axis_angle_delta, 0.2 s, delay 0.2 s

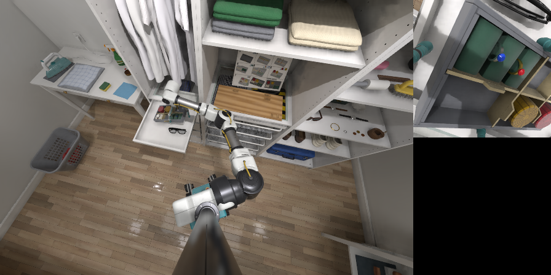R 686 -9 75, 2 4 -100, 53 85 4, 165, tips 0 -85 200, 80 44 198, -80 44 198. Base. Camera 43 -24 1026, 37 -13 -92, -33 -95 0

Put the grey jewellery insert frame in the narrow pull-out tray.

position: 0.4 0.3 -2.4; rotation: -0.98 0.19 0.05 1.0; gripper: 15.0; thumb: 0.0 -0.1 0.0; index: -3.3 -0.7 0.6; middle: 3.2 -0.7 0.5
base: 0.0 0.0 0.0
